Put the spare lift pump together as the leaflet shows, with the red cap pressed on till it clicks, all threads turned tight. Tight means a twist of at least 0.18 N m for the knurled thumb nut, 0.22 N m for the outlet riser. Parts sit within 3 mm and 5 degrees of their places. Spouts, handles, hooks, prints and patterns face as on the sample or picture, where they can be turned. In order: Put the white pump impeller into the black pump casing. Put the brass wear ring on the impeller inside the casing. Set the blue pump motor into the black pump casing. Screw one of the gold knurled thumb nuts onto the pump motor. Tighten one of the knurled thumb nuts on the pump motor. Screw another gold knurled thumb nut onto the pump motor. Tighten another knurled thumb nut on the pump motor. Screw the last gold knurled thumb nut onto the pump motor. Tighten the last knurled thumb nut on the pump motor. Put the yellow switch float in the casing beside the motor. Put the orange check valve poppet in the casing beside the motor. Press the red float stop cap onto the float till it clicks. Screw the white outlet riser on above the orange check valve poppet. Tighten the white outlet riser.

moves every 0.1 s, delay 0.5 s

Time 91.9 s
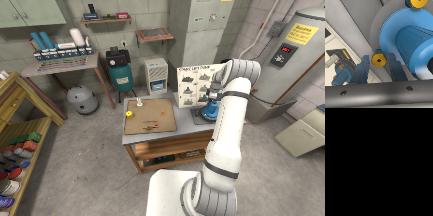C547 R595664407500600497474497403034e568554336

R500500500500465501500
R501500500500488500500
R500499500500518499500
R500499500500543499500
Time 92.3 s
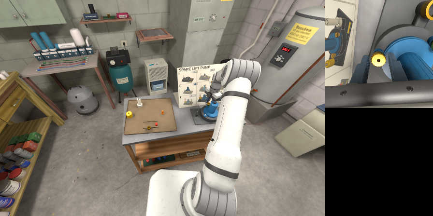C547 R595664407500600497563498422034e568554336

R500499500500554499500
R500499500500556498500
R500499500500556498500
R500499500500556498500
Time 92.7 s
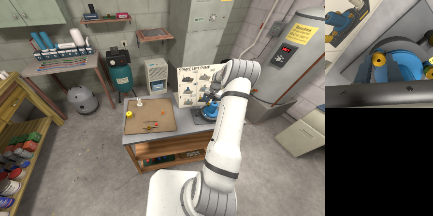C547 R595664407500600497581498442025e568554336

R500499500500556499500
R500499500500555499500
R500499500500556499500
R500499500500556498500
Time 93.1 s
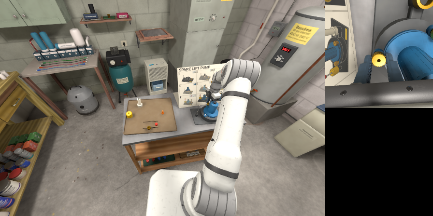C547 R595664407500600497506497400025e568554336

R500499500500556498500
R500499500500556498500
R500499500501556499500
R500499500501556498500
